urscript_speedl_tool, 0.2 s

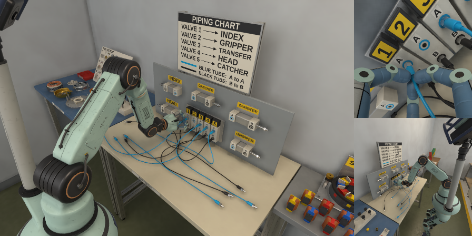R 42 684 1019, 70 28 66, -9 95 -31, 5, tips 0 -12 133, 9 5 132, -8 5 132. Base. Camera 799, 0 55 84, 100 0 0

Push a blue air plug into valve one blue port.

speedl(in_tool([0.001, -0.010, 0.029, 0.00, 0.00, 0.00]), a=5)
rq_move(255)
set_thumb([0.000, -0.021, 0.017])
set_index([0.028, 0.018, 0.024])
set_middle([-0.028, 0.019, 0.028])
set_base([0.000, 0.000, 0.00])
